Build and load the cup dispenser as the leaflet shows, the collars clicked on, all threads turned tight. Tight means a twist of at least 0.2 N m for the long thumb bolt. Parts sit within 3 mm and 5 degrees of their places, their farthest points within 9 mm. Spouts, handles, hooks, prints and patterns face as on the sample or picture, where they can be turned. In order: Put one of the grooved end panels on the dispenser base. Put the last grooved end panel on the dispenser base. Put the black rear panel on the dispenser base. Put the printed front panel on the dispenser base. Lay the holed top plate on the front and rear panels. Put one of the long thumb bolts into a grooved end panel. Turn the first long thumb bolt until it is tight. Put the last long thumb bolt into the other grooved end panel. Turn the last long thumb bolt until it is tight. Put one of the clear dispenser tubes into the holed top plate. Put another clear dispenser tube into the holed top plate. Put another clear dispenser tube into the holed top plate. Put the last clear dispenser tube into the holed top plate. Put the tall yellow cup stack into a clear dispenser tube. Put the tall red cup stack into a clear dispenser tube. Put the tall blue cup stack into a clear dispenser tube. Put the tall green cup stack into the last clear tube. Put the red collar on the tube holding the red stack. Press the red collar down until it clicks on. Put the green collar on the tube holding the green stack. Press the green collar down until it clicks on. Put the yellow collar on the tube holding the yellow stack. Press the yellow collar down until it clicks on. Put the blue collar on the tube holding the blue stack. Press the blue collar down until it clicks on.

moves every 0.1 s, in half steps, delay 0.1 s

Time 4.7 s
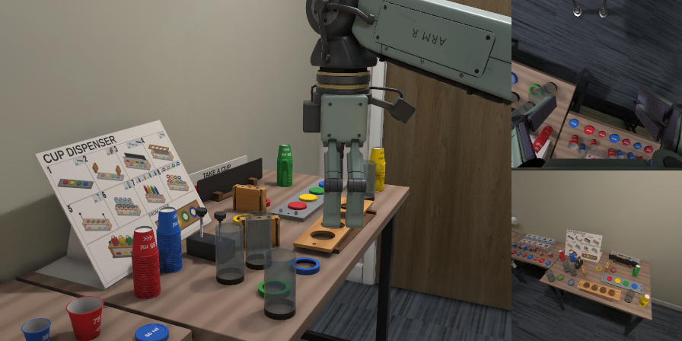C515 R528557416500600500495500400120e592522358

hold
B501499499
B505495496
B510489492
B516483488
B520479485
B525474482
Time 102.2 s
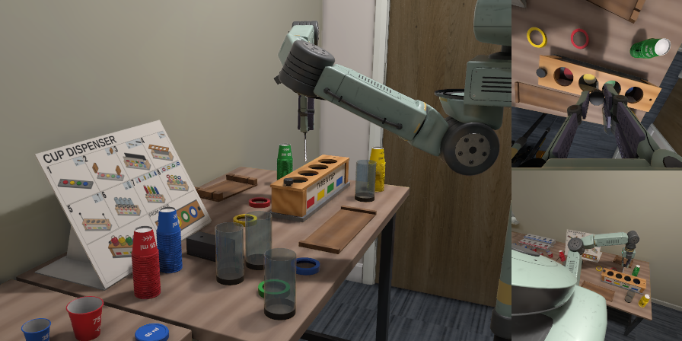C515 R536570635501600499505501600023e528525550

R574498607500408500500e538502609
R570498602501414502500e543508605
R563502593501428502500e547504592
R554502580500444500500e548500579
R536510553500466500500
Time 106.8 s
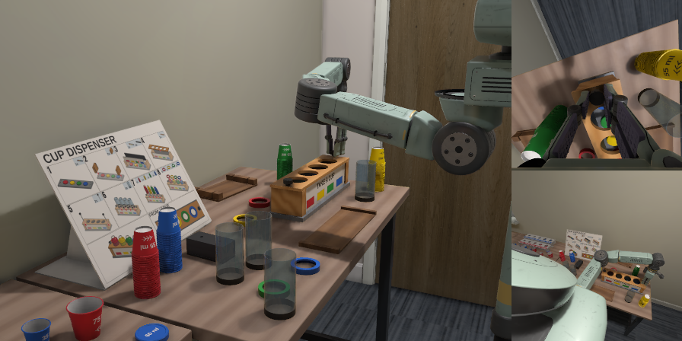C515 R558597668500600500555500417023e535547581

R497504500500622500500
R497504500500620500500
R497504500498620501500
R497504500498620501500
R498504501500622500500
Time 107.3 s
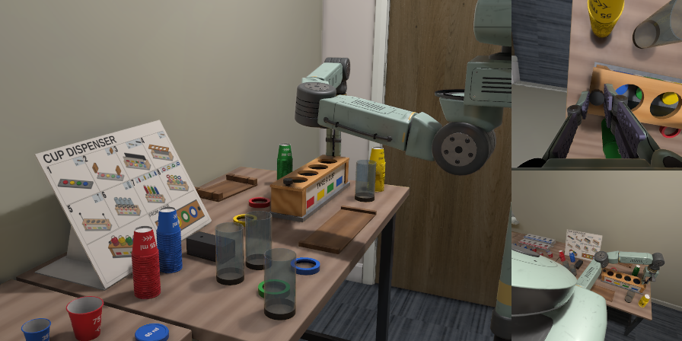C515 R558597668500600500451500413023e535549582

R498504501500620500500
R498504501498620501500
R498504501500618500500
R498504501500612500500
R498504501501570502500
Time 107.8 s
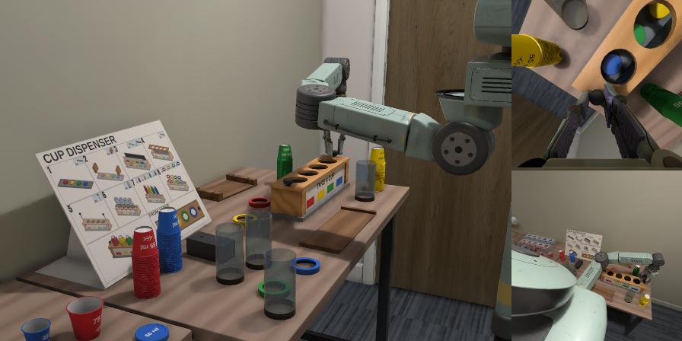C515 R558597668500600500400500501023e535551582

R498504501501530502500
hold
hold
R498504501500500500510
R498504501500500500507
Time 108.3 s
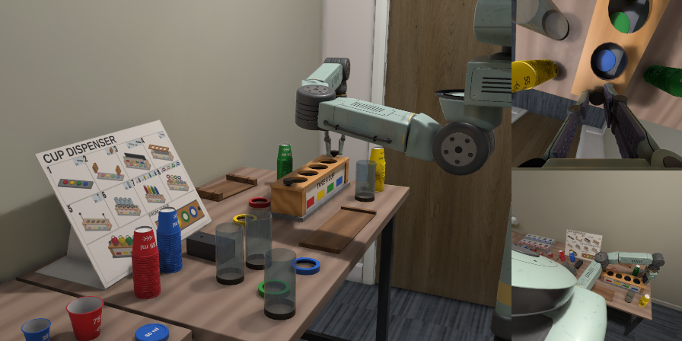C515 R558597668500600500401500514023e535551582

hold
hold
R500498500501492502500
R500498500500450500500
R500500500500404500500
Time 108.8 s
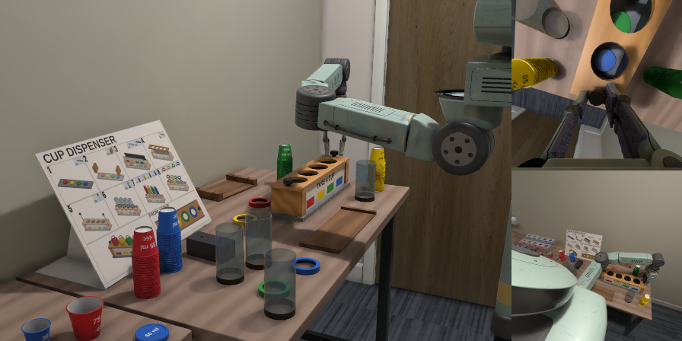C515 R558597668500600500400500499030e535551582

R500500500500382500500e500500500
R500500500500378500500
R499500498500378500500
R499498498500376500500
R500498500500378500500
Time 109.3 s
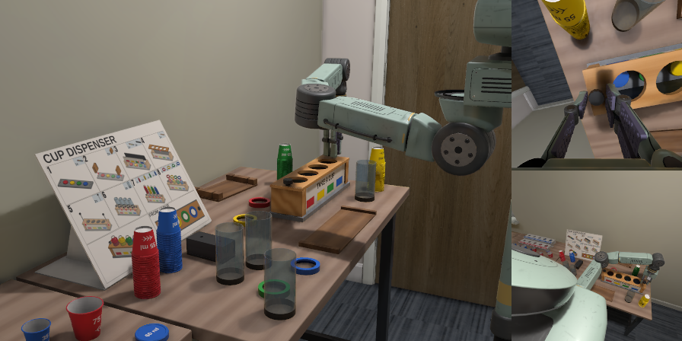C515 R558597668500600500455500411030e534549582

R500500500500378500500
R500500500500376500500
R500500500500378500500
R500500500500376500500e500498500
R500500500500378500500
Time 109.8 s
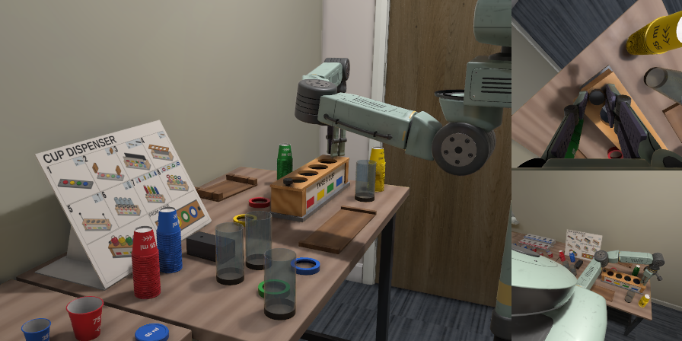C515 R558597668500600500562500421030e535547582

R500500500500378500500
R502500499500376500500
R500498500501378502500
R500498500501376502500
R500500500500378500500
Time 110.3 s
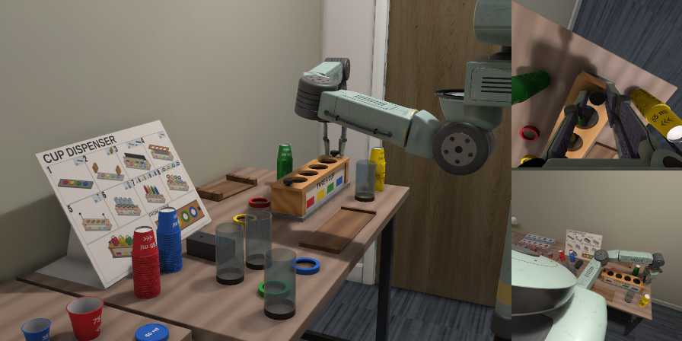C515 R558597668499600500598501522030e535544581

R500500500500378500500
R500498500500378500500
R502500499500380500500
R500500500500380500500
R501500502500378500500e503492500
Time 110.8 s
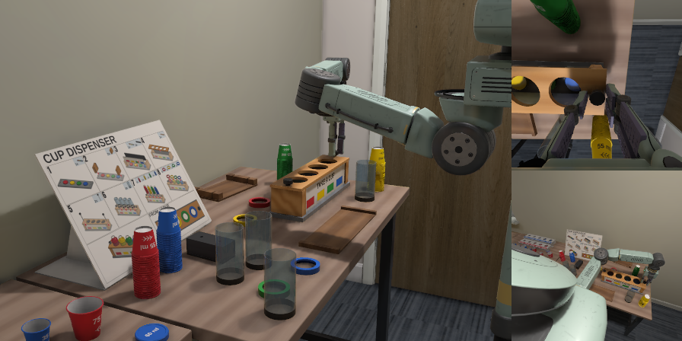C515 R558597668500600500523500597030e536540581

R501500502500380500500
R500500500500378500500
R500498500501376502500
R500498500501384502483
R500500500500430500500
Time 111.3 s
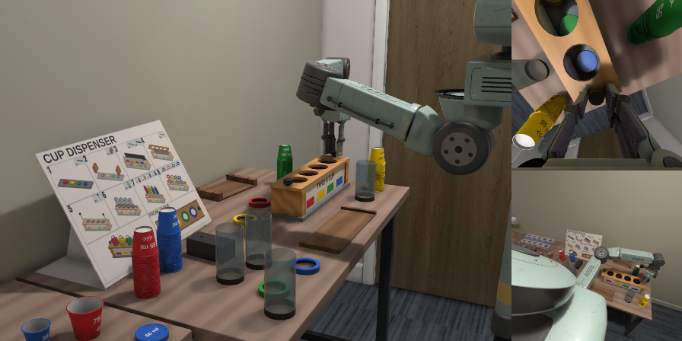C515 R558596668499600500424500565030e537536580

R498500501500472500500
hold
hold
hold
hold
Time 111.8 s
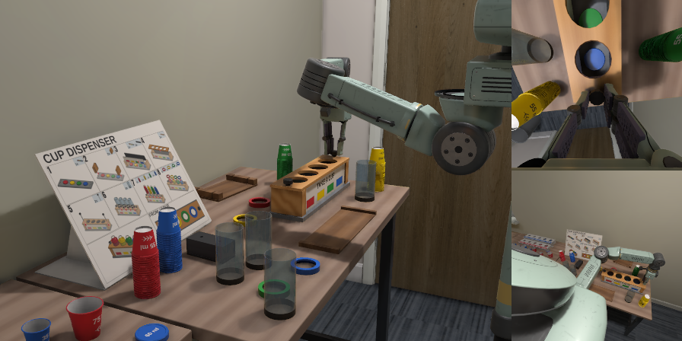C515 R558597668499600500416500555024e537535580

hold
R500500500502510499500
R500500500500552500500
R500500500500596500500
R500500500500616500500
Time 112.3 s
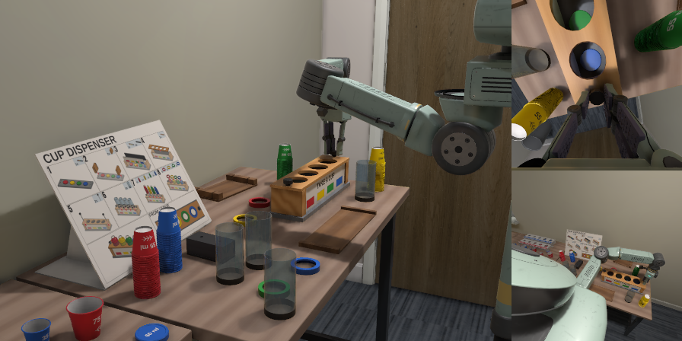C515 R558597668500600500441500581023e537537580

R500500500500620500500
R500500500499622498500
R500500500499624498500
R500500500500622500500
R499500498500622500500
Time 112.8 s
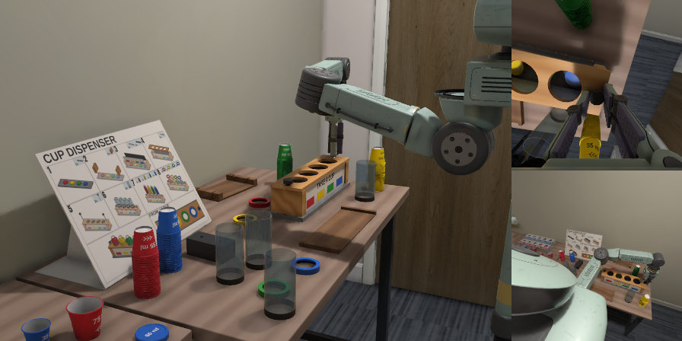C515 R558597668500600500546500589023e536541581

R499500498500624500500
R499500498500622500500
R499500498500620500500
R499500498500620500500
R499500498498624501500
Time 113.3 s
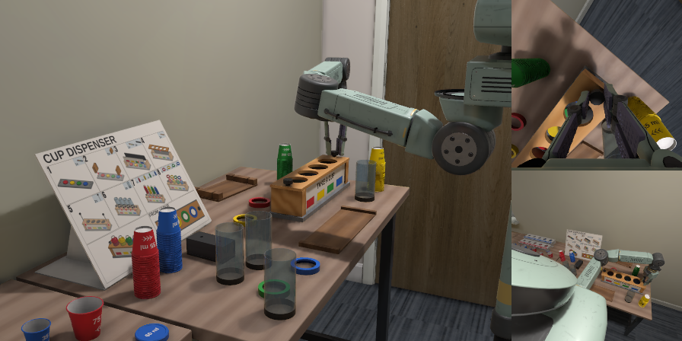C515 R558597668500600500600500497023e535545581

R499500498498624501500
R499500498500624500500
R497500500500622500500
R497500500498624501500
R497500500498620501500
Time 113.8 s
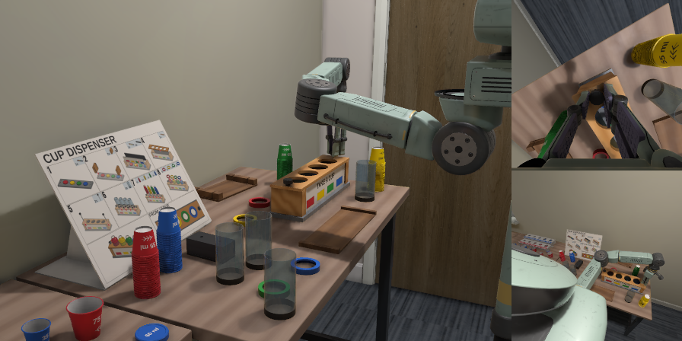C515 R558597668500600500541500409023e535547581

R497500500500624500500e498514501
R497500500500622500500
R497500500500622500500
R498500501500622500500
R498500501500624500500
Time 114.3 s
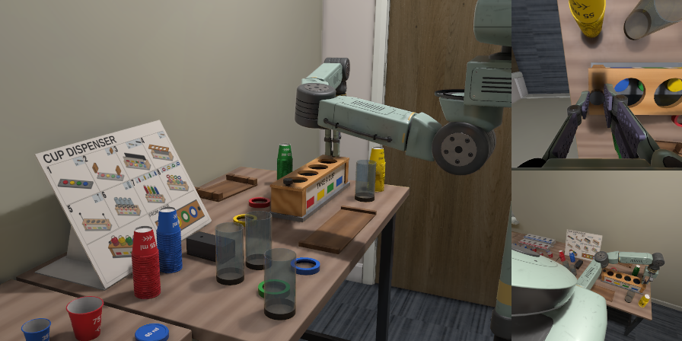C515 R558597668500600500435500424023e535550582

R498500501500624500500
R498500501501624502500
R498500501501614502500
R498500501500572500500
R498500501500528500500
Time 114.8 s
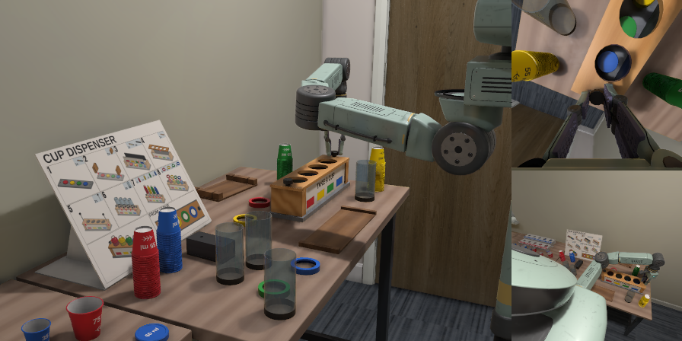C515 R558597668500600500401500511023e535551582

hold
hold
R498500501500500500510
R498500501500500500507
hold
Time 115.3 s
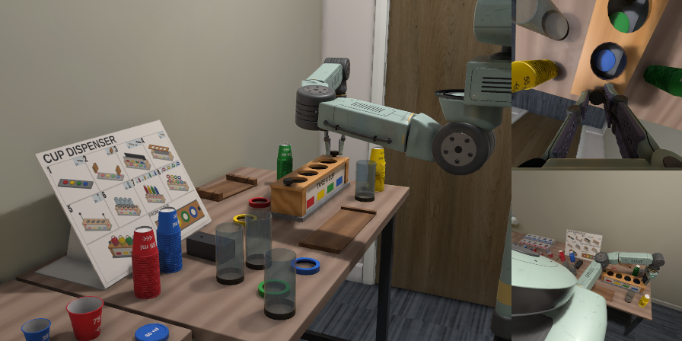C515 R558597668500600500401500514030e535551582

hold
R500500500500490500500
R500500500500450500500
R500500500501404502500
R500500500501384502500e499500498
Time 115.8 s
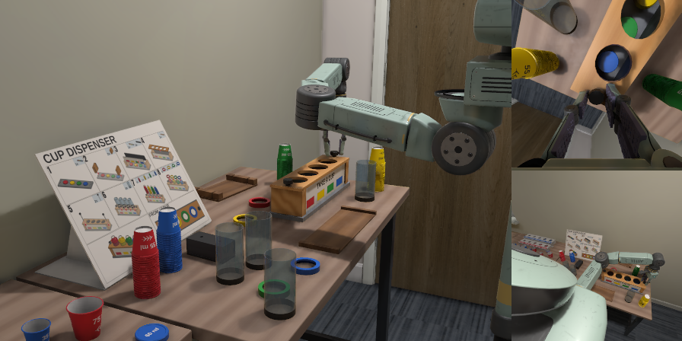C515 R558597668500600500402500479030e535550582

R500500500500378500500
R500502500500376500500
R499500498500380500500
R499500498500376500500
R500500500502376499500
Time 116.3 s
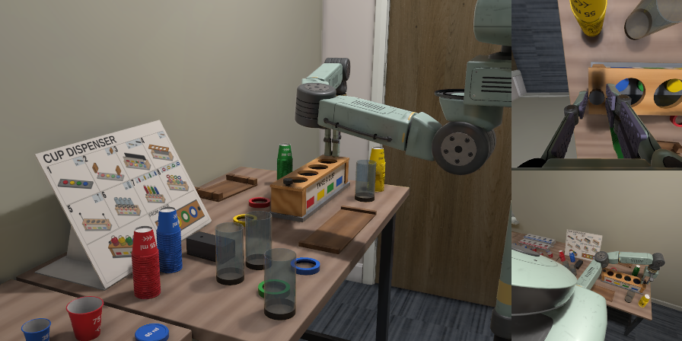C515 R558597668500600500476500403030e535549582

R500500500500376500500
R500500500500380500500
R500500500500378500500
R502500499500376500500e500498500
R502500499500378500500
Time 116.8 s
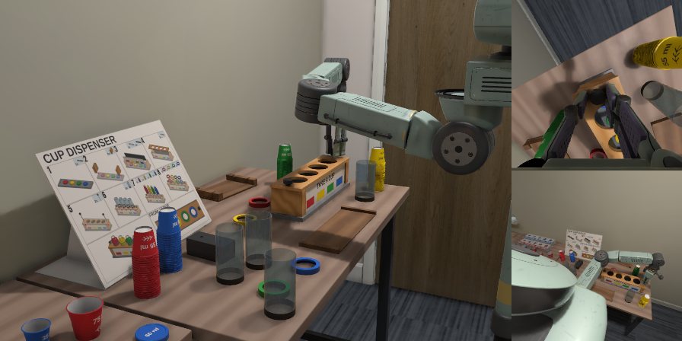C515 R558597668500600500577500437030e535547582

R502500499500378500500
R500500500500380500500
R500500500501376502500
R500500500501380502500
R500500500500378500500
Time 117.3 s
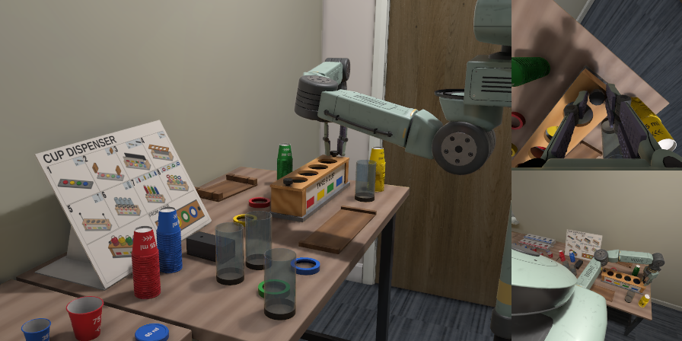C515 R558597668499600500590501543030e535544581

R500498500500378500500
R500498500500378500500
R500500500500380500500
R498500501500376500500
R501500502500378500500
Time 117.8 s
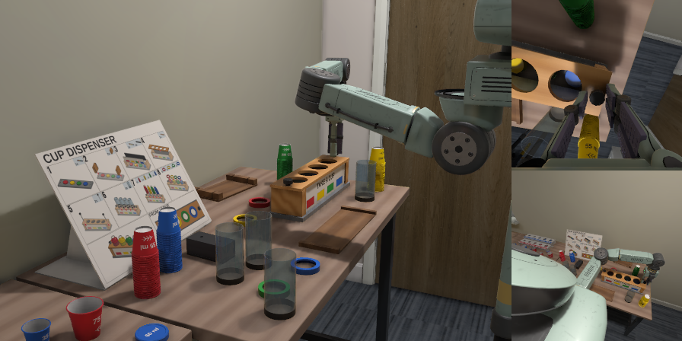C515 R558597668500600500500500600030e536540581

R501500502500380500500
R500500500500376500500e503488498
R500500500500384500483
R500500500500428500500
R500500500501474502500
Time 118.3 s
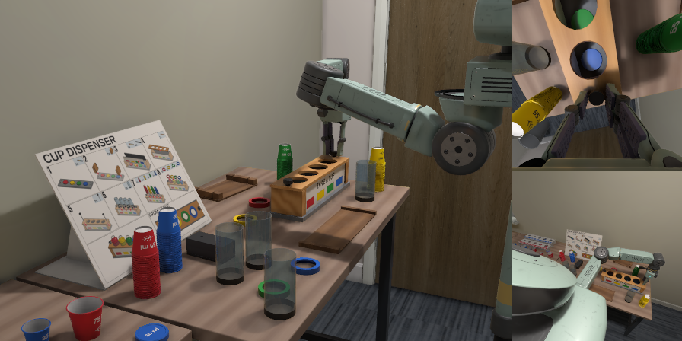C515 R558597668500600499418500557024e537536580

hold
R498500501500500500500
hold
hold
hold
